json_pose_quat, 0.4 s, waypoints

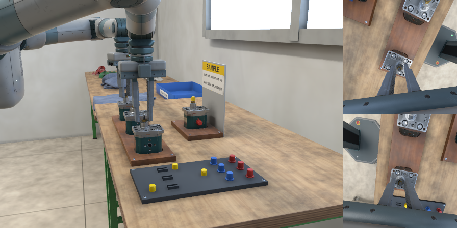R 484 -188 121, 0 0 -100, 100 1 0, 27. L 485 192 122, 0 1 -100, -87 -49 0, 25. Base. Camera 310 -1114 368, 26 93 -25, 96 -27 -1
{"right": {"position": [0.484, -0.188, 0.121], "rotation": [0.001, -0.704, -0.710, -0.001], "gripper": 0.027}, "left": {"position": [0.485, 0.192, 0.122], "rotation": [0.003, -0.864, 0.503, 0.003], "gripper": 0.025}, "base": [0.000, 0.000, 0.000]}

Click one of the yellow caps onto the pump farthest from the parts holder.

{"right": {"position": [0.497, -0.210, 0.154], "rotation": [0.001, -0.633, -0.774, 0.000]}, "left": {"position": [0.477, 0.214, 0.168], "rotation": [0.003, -0.907, 0.420, -0.001]}}
